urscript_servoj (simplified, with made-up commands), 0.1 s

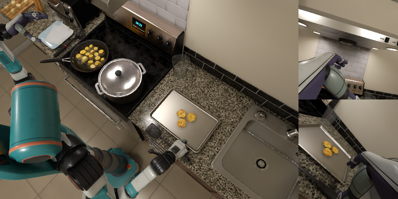R joints -18 14 30 132 27 -71 -15, 365 -388 1037, 19 -15 -97, 98 0 20, 75, tips 15 3 122, 24 92 122, 6 93 123, -8 32 78, -18 32 71. L joints 13 53 62 126 97 -86 54, 320 383 1501, 50 -76 -43, -86 -34 -39, 93, tips 15 10 122, 21 -103 119, 4 -105 123, -13 -106 119, -28 -102 98. Torso joints 595. Camera 184 -439 2108, 26 32 -91, 65 -76 -8
right: servoj([-0.3091, 0.2516, 0.5182, 2.2956, 0.4754, -1.2362, -0.2539])
right: rq_move(51)
right: set_thumb([0.015, 0.003, 0.122])
right: set_index([0.024, 0.092, 0.122])
right: set_middle([0.006, 0.093, 0.123])
right: set_ring([-0.008, 0.032, 0.078])
right: set_little([-0.018, 0.032, 0.071])
left: servoj([0.2262, 0.9337, 1.0832, 2.2026, 1.6970, -1.5026, 0.9391])
left: rq_move(0)
left: set_thumb([0.015, 0.010, 0.122])
left: set_index([0.021, -0.103, 0.119])
left: set_middle([0.004, -0.105, 0.123])
left: set_ring([-0.013, -0.106, 0.119])
left: set_little([-0.028, -0.102, 0.098])
set_torso([0.595])

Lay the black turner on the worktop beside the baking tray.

halt
